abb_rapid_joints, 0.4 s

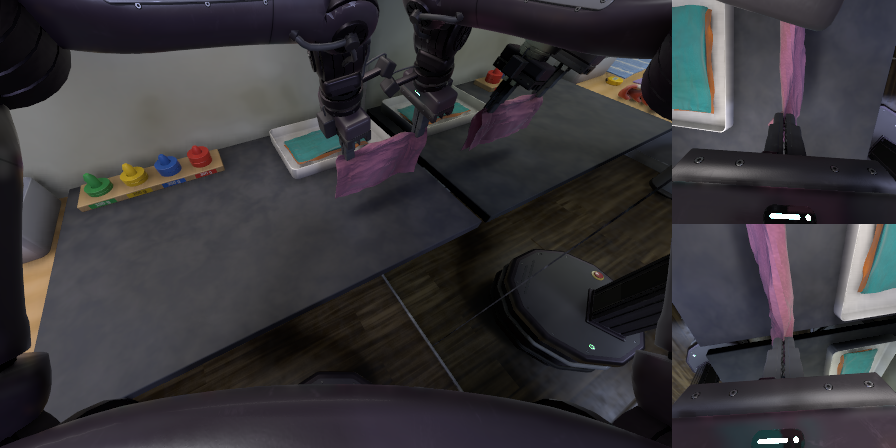R joints 124 14 -126 62 -78 27 16, 654 -191 174, 23 -12 -97, 88 46 15, 2. L joints 126 7 -112 78 -68 28 101, 568 -26 175, 23 -12 -97, -88 -45 -15, 2. Torso joints 609. Base. Head 0 52. Camera 132 -1 492, 61 0 -79, 0 -100 0
T_ROB_R: MoveAbsJ [123.9,14.5,-126.0,61.7,-77.5,26.8,15.9], vmax, fine, tool0;
T_ROB_R: g_MoveTo 2.1;
T_ROB_L: MoveAbsJ [125.7,6.7,-112.2,78.2,-68.1,27.5,100.7], vmax, fine, tool0;
T_ROB_L: g_MoveTo 2.1;
Set_torso [608.9];
Set_base [0.0,0.0,0.0];
Set_head [0.1,52.1];

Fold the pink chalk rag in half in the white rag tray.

T_ROB_R: MoveAbsJ [122.1,15.7,-122.4,62.3,-70.3,20.5,21.2], vmax, fine, tool0;
T_ROB_R: g_MoveTo 1.3;
T_ROB_L: MoveAbsJ [126.9,6.9,-115.4,78.5,-67.2,20.5,98.7], vmax, fine, tool0;
T_ROB_L: g_MoveTo 0.0;
Set_head [-0.1,52.0];
